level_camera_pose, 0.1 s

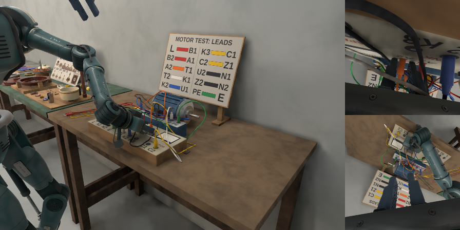R -204 -12 644, 31 87 38, -95 31 8, 20. L -92 395 847, 55 56 63, -75 0 66, 20. Base. Camera 456, 0 37 93, 100 0 0
R449497411531587538405531508020 L477599462555556563425500566020 B500500500

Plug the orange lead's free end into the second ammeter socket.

L476597461555556562425500566020
